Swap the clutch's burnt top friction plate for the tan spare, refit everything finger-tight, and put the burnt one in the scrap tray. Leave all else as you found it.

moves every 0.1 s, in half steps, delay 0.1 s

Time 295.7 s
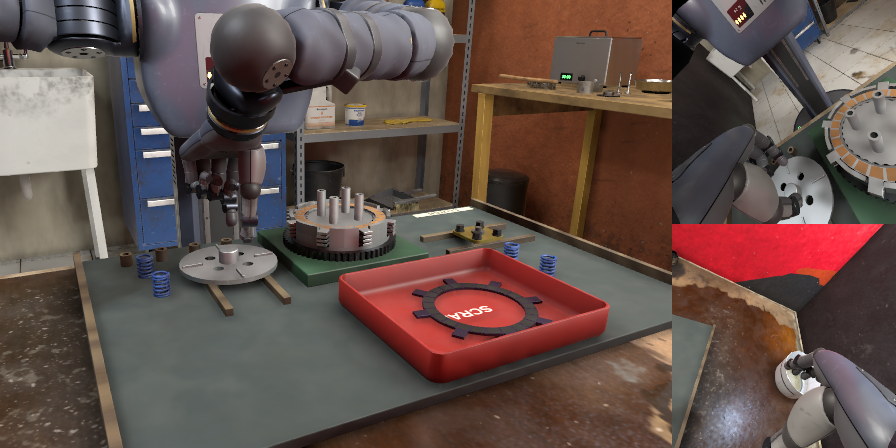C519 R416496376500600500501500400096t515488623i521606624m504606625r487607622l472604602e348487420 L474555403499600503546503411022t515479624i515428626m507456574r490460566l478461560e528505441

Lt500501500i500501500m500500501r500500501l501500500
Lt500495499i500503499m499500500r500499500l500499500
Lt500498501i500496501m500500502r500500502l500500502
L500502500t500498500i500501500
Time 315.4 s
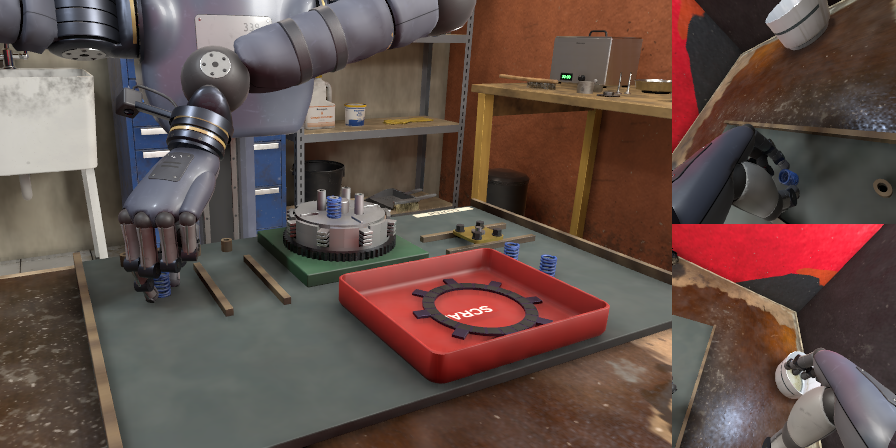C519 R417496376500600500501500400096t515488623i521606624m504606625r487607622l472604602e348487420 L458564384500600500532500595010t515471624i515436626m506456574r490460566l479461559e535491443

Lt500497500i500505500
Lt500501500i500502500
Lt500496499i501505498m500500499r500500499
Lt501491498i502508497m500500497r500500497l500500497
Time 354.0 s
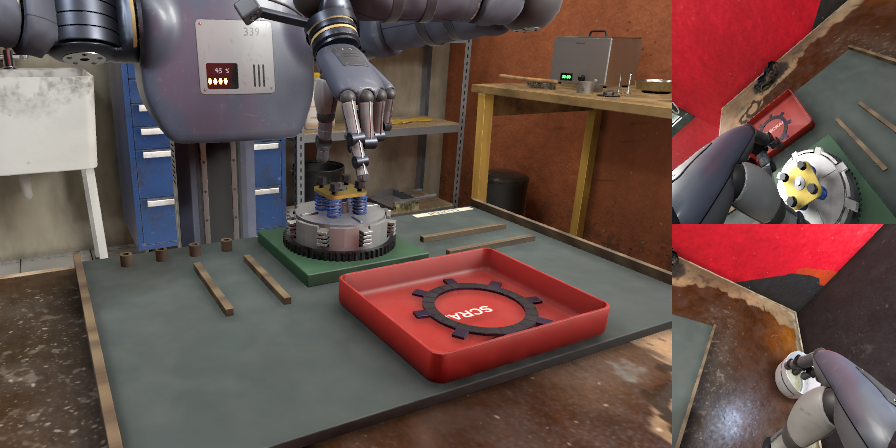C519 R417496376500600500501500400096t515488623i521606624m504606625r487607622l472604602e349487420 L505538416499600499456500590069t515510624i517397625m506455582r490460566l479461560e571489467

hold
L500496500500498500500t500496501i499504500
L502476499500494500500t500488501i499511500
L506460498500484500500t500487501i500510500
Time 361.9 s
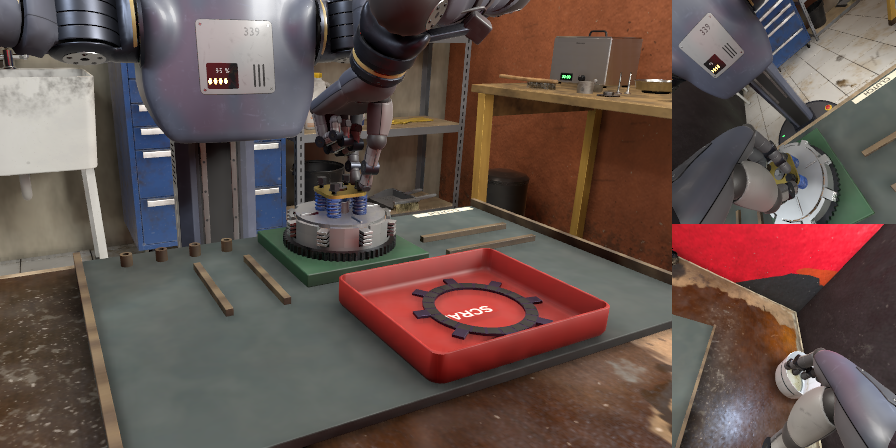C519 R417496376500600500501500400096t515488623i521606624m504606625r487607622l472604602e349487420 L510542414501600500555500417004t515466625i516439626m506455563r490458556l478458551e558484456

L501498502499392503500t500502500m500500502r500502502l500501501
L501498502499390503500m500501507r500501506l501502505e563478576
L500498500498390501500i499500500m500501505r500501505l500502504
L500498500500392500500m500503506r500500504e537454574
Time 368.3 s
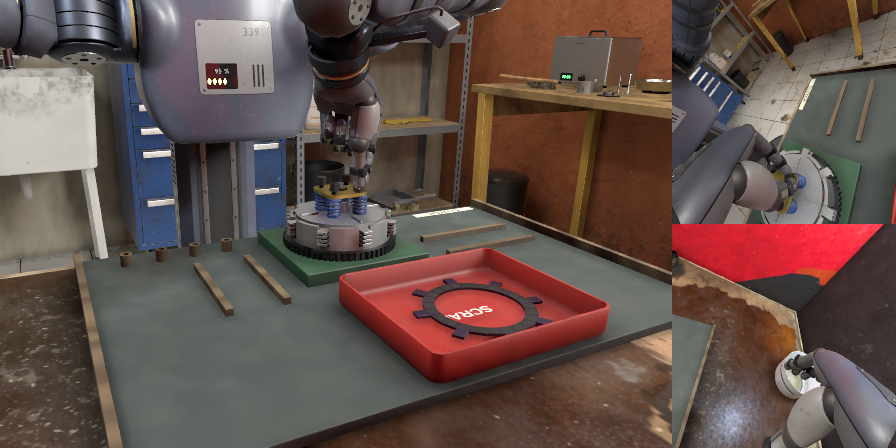C519 R416496376500600500501500400096t515488623i521606624m504606625r487607622l472604602e349488420 L510543414499600500482500402000t515463624i516442626m507455563r490457556l478458551e549484450

L500494500500392500500t500502500i500497500e550504530
L500494500500390500500t500503500i499496500e558498540
L500494500500392500500
L501496502500392500500e568490562
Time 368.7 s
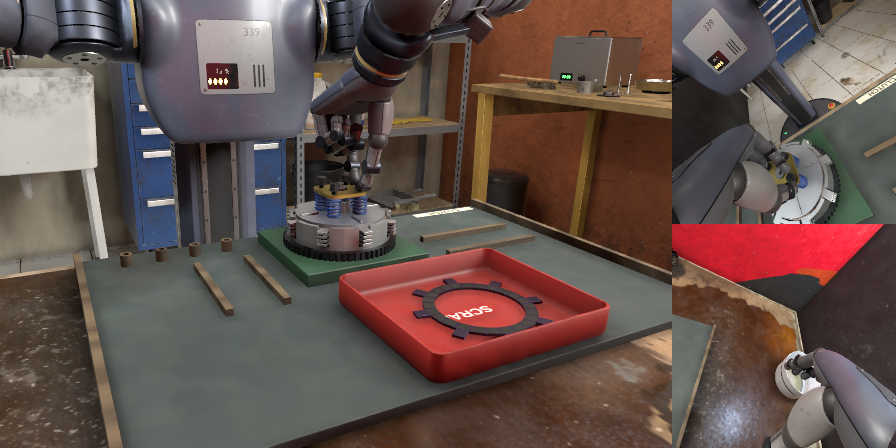C519 R417496376500600500501500400096t515488623i521606624m504606625r487607622l472604602e349488420 L510542414501600500558499419004t515466625i515439626m507455563r490457556l478458551e558484457

L501498502499390503500m500501505r500502504l501502502
L500500500498390501500t500501500m500501504l500502505e561476577
L500500500500390500500m499501508r500502507l500501504
L500498500498394501500m499500505r500500504l500501503e535450575
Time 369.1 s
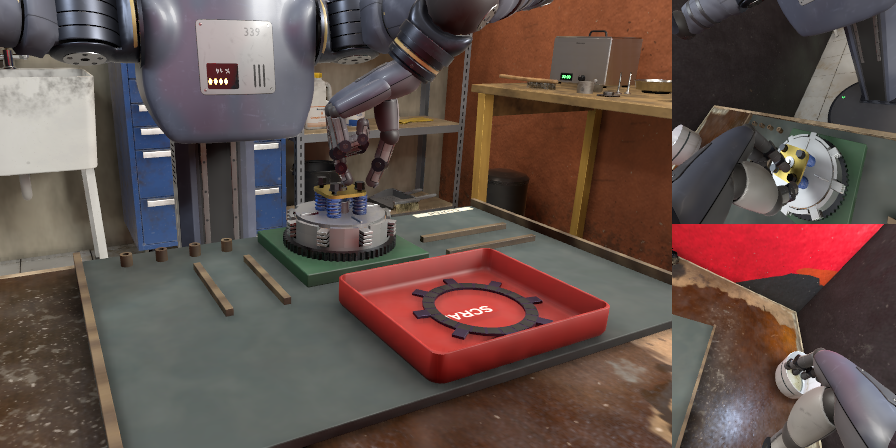C519 R417496376500600500501500400096t515488623i521606624m504606625r487607622l472604602e349488420 L510542414501600500599499489006t515467625i515437626m507456566r490459559l478460554e573481471

L500500500498398501500i500501499r500500503
L501498502498406501500m500500502r500500502l500500502e491414548
L498498501498420501500m500500502r500500502l500500502
L496500500500432500500m500500502r500500502e431384511
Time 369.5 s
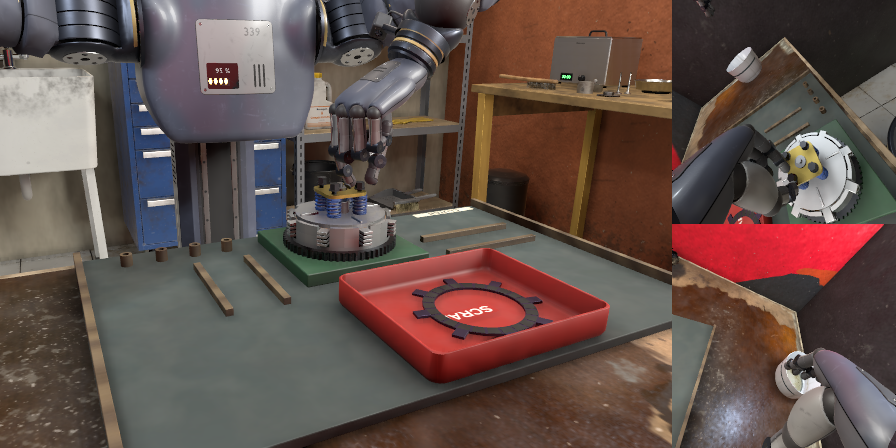C519 R417496376500600500501500400096t515488623i521606624m504606625r487607622l472604602e349487420 L510542414500600500581499559005t515468625i515438625m506456571r490459563l478461557e576467485

L498500501500438500500m500500502r500500502l501500502e397376499
L502498499500448500500m500500502e414410499
L501498502500462500500r500501501e455460500
L503500501500470500500l500500501e478482500
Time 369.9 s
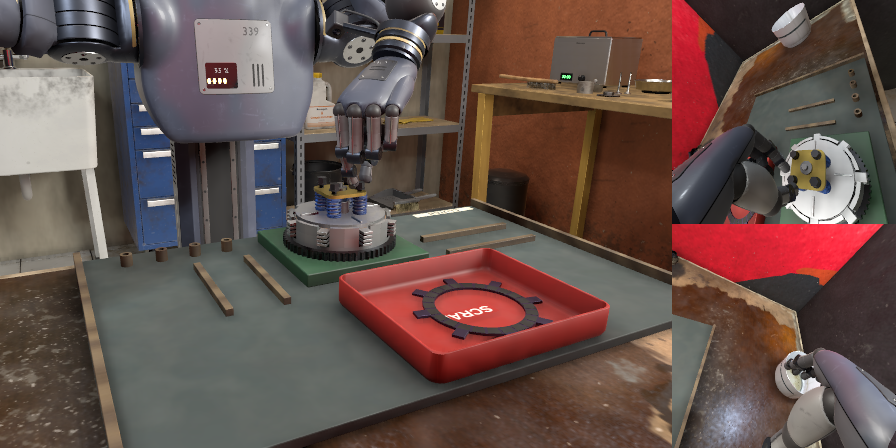C519 R416496376500600500501500400096t515488623i521606624m504606625r487607622l472604602e349487420 L510542414500600501549499587005t515468625i515438625m506457574r490459565l479461559e559444486

L502500499500470500500e484490498
L499500498500470500500
L497500499498472501500e520518497
L500500500498472501500e528526496
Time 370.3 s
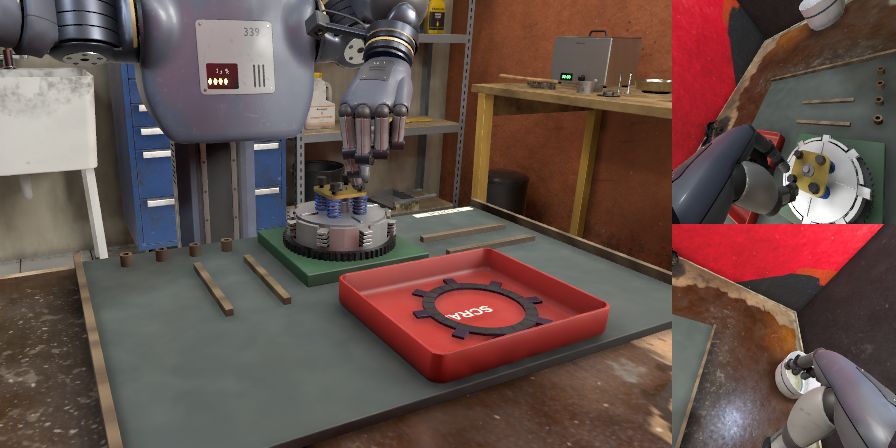C519 R416496376500600500501500400096t515488623i521606624m504606625r487607622l472604602e349488420 L510542414501600501529499596005t515468625i515438625m506457574r490460566l478461560e556442485

L502500499500460500500e528534489
L502500499500432500500e525546471
L499500498500408500500e500536451
L499500498500396500500
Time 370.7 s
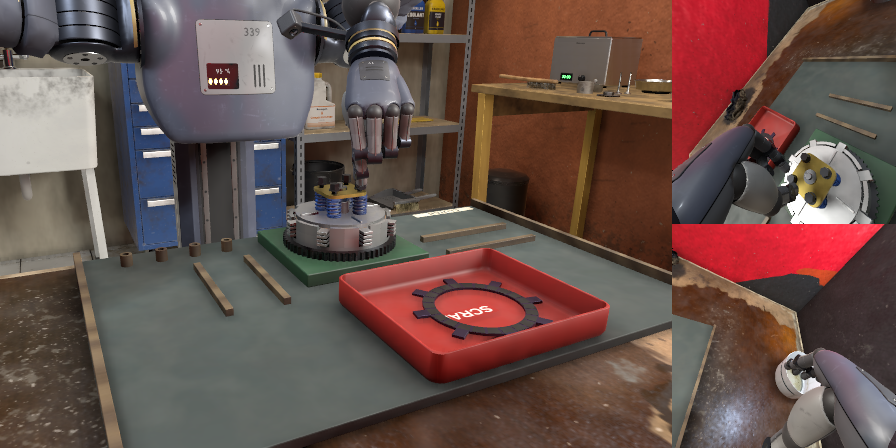C519 R417496376500600500501500400096t515488623i521606624m504606625r487607622l472604602e349488420 L510542414500600500488500599005t515468625i515438625m506456574r490460566l478461560e562450482

L500500500500392500500e421488434
L500502500500390500500e428504433
L500504500500390500500e462552427
L501506502502390499500e477572428
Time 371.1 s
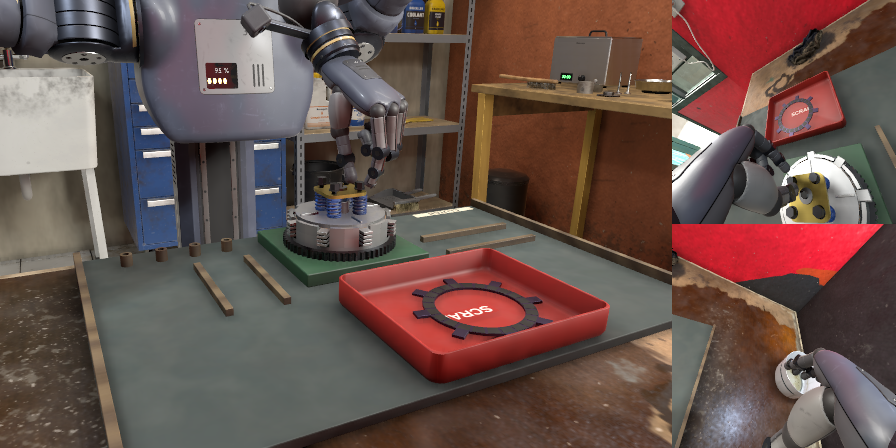C519 R416496376500600500500500400096t515488623i521606624m504606625r487607622l472604602e349487420 L510542414499600499419500559006t515468625i515438625m506456574r490460566l478461560e550451468

L501506504503390501500t500494500i500504500
L499506503502392499500
L498504501502402499500t500499499i500504500
L500502500502442499500t500501499i500504500
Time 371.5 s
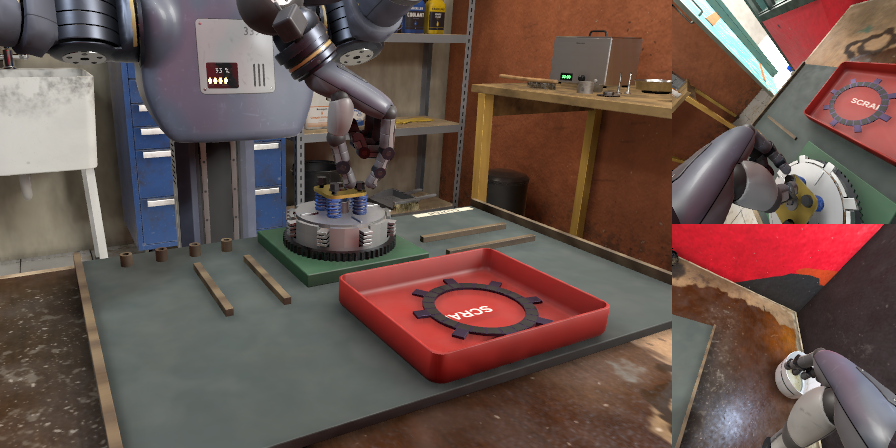C519 R416496376500600500501500400096t515488623i521606624m504606625r487607622l472604602e349487420 L510543414500600500402500481001t515465625i516441625m506456574r490460566l478461560e543463456

L503502501500482500500t500495499i500503499
L501500502t501489497i501508497m500500498r500499498l500500498
Lt502483495i502511495m500500497r500500497
L500500500500512500500i502512495l501500497
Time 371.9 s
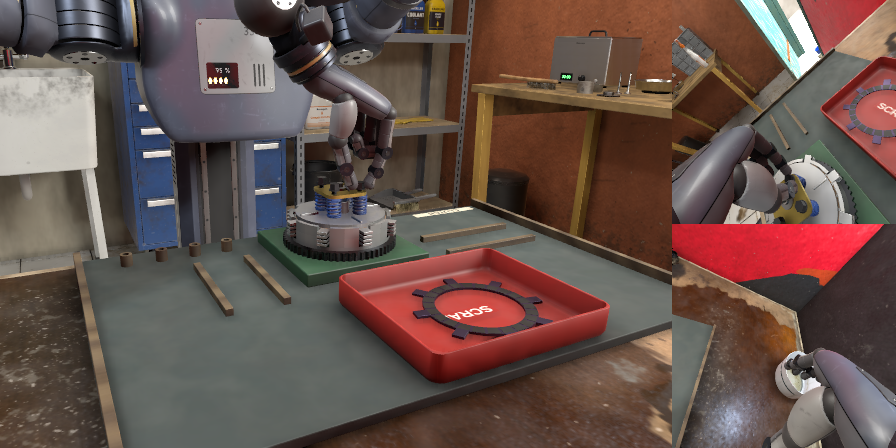C519 R417496376500600500501500400096t515488623i521606624m504606625r487607622l472604602e349487420 L510543415500600500406500465000t515464624i516443625m506456573r490460565l478461559e541465453

L502500499500550500500t501485495m500500497r500500497
L502498499500590500500m500500497r500500497l501499498e528476528
L502500499500606500500m500500497l501499498
L502500499500608500500m500500497r500500497l500500498e554480546
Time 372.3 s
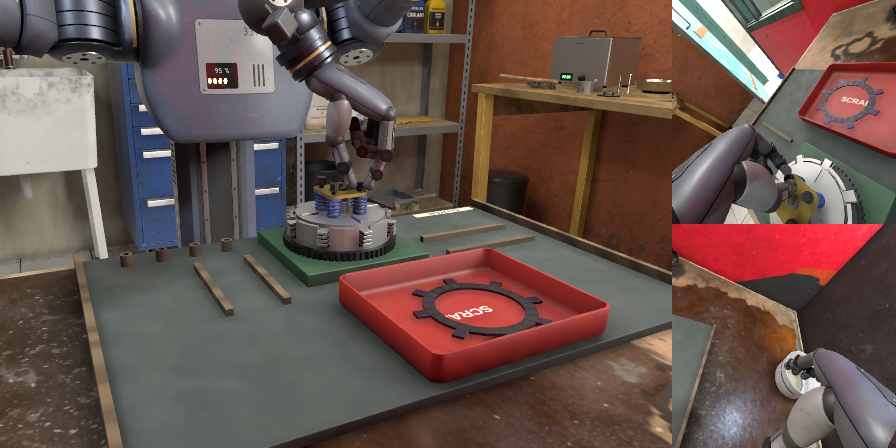C519 R416496376500600500501500400096t515488623i521606624m504606625r487607622l472604602e349487420 L510543414500600500400500501000t515463624i516443625m506456570r490460562l479460556e544463456

L502500499500610500500m500500497l500500498
L502500499500610500500
L502500499500608500500m500500497r500499497l500499498e581510566
L502500499498608501500
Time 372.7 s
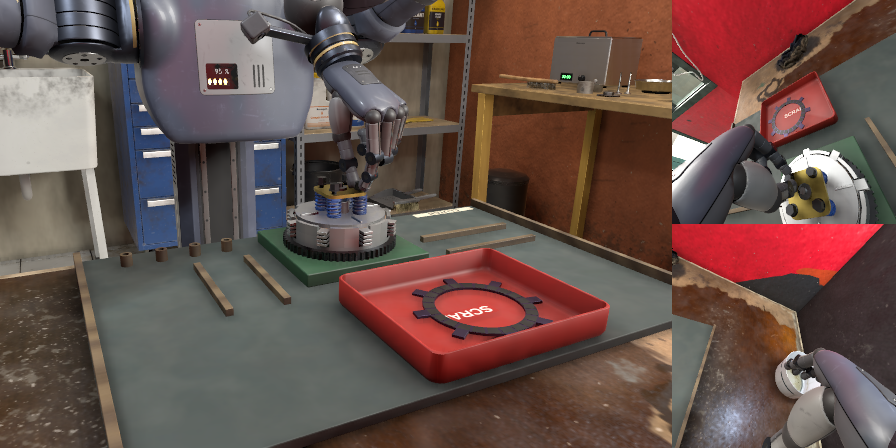C519 R416496376500600500501500400096t515488623i521606624m504606625r487607622l472604602e349488420 L510543414500600501441499581000t515464624i516444625m506456567r491460559l479460554e558461467

L502500499499606503500e575524574
L502500499501602502500i502511496m500499498r499499499l500499498e555514567
L502500499500588500500e534506549
L502500499498570501500
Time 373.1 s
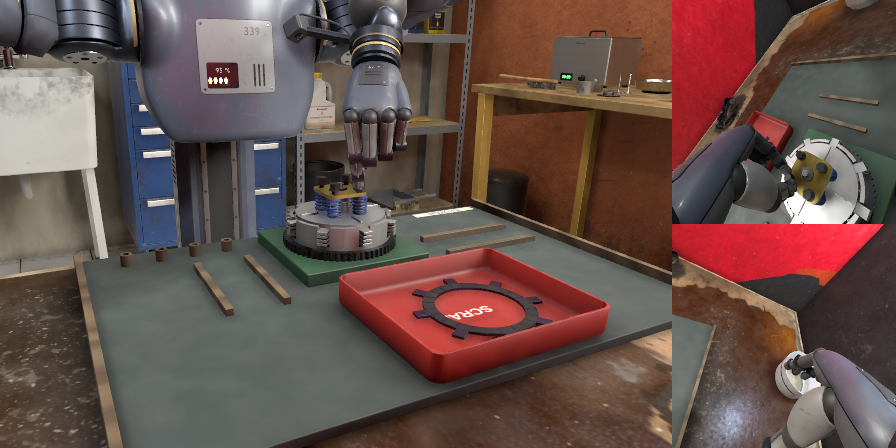C519 R417496376500600500501500400096t515488623i521606624m504606625r487607622l472604602e349487420 L510543415501600501516499599000t515463624i516443625m507455564r490459557l478459551e573464482

L501500497501562502500m500500499r500498499
L501500497501562502500e521532509
L501500497499562503500e531568503
L501500497499562503500e533592496
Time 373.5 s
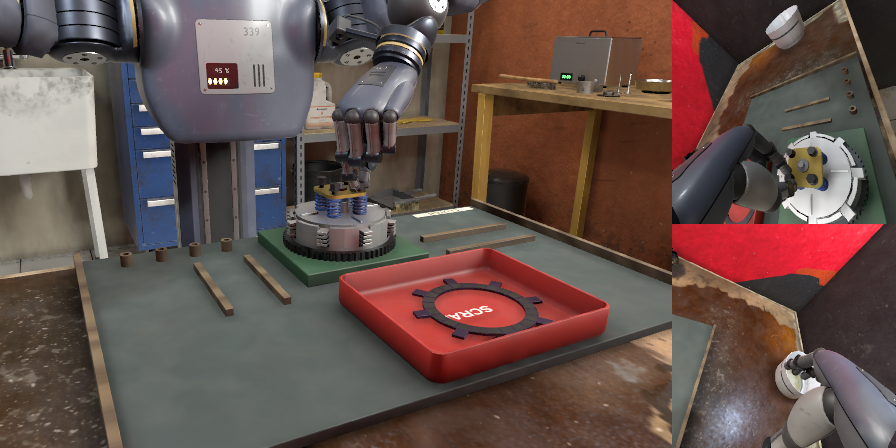C519 R417496376500600500501500400096t515488623i521606624m504606625r487607622l472604602e349487420 L510543415501600500560499580000t515463624i516443625m507455563r490457556l478458551e578468487

L501500497501564502500e522598485
L499500498502576499500e508600471
L499500498502588499500
L501500497501598502500
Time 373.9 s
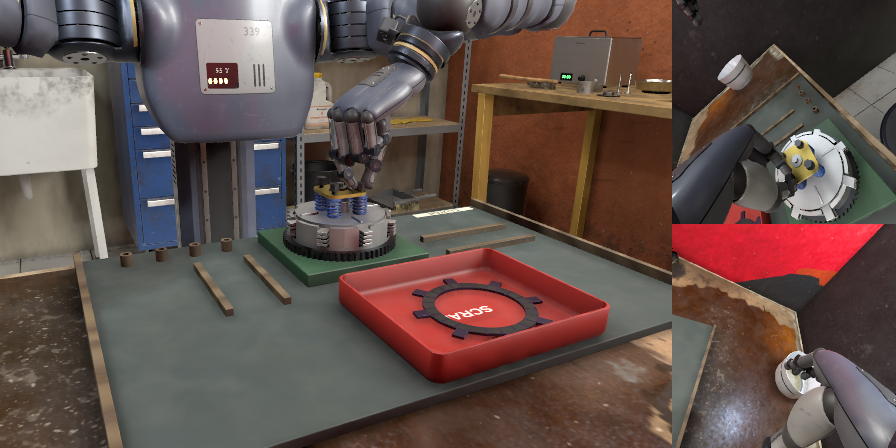C519 R417496376500600500501500400096t515488623i521606624m504606625r487607622l472604602e349487420 L510543415501600500593499537000t516463624i516443625m507455563r490457556l478458551e582488484

L499500498501606502500
L500500500502610499500
L500500500502610499500e433506419
L497500499502610499500e429490426
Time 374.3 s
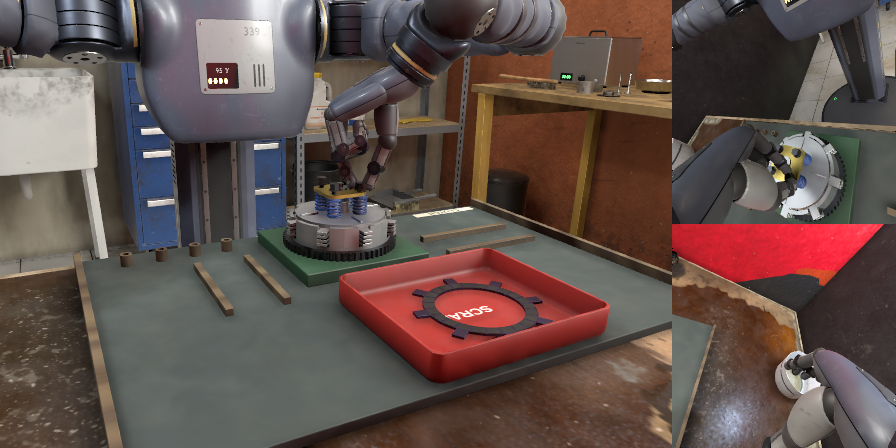C519 R417496376500600500501500400096t515488623i521606624m504606625r487607622l472604602e349487420 L510543415500600499591499459000t516462624i516443625m507455563r490457556l478458551e574498469

L498500501502610499500
L500500500501610497500e427472442
L498500501501610497500e427440453
L500500500501610497500e431432464
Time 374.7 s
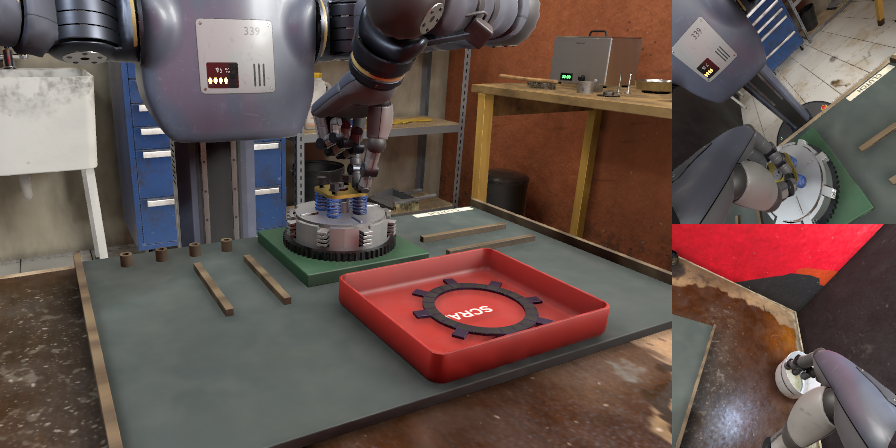C519 R417496376500600500501500400096t515488623i521606624m504606625r487607622l472604602e348487420 L510544414499600499531499405000t516462624i516443625m507455563r490457556l478458551e559494455

L500498500501608497500t500487496i502511496e444448476
L501498502501544497500t500494498i501505498
L501496502502456499500t500501500i500499500e511496507
L500496500500404500500t500502500i499498500
